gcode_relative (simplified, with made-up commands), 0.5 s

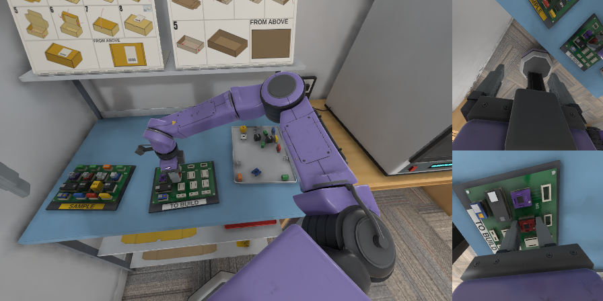R 517 -102 37, 0 0 -100, 89 -45 0, 34. L 441 210 309, 0 0 -100, 0 -100 0, 94. Base. Head -35 48. Camera 115 -45 570, 55 -39 -74, -58 -82 0

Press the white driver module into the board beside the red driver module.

T1 G91 G1 X1.0 Y-6.4 Z31.5
